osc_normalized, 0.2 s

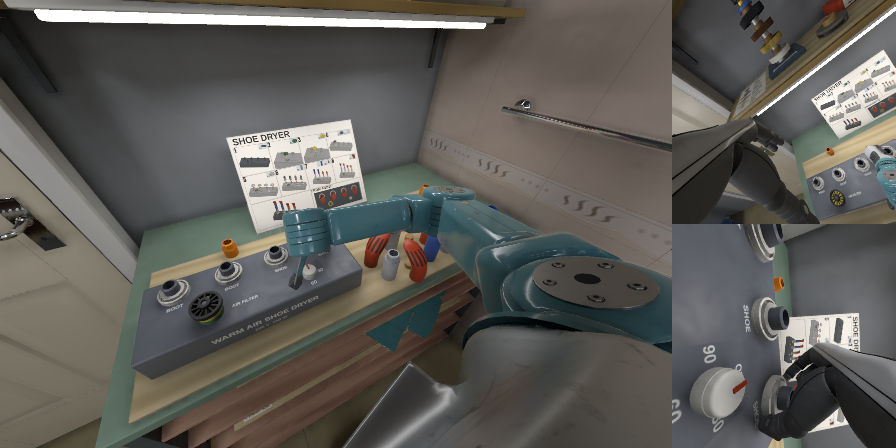R 480 -292 96, 6 -60 -80, 100 9 0, 35, tips 15 11 125, 16 79 125, 6 45 64. L 402 -79 548, 0 0 -100, -100 0 0, 96, tips 15 12 123, 21 -106 124, 4 -106 125. Base. Camera 142 -57 494, 57 -51 -64, -67 -74 0

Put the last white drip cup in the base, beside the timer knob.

[0.001, -0.001, -0.007, 0.000, 0.000, 0.000, 0.58, 0.000, 0.000, 0.000, 0.000, 0.000, 0.000, 0.000, 0.000, 0.000, 0.000, 0.000, 0.000, 0.000, 0.000, 0.000, -1.00, 0.000, 0.000, 0.000, 0.000, 0.000, 0.000, 0.000, 0.000, 0.000, 0.000, 0.000, 0.000]
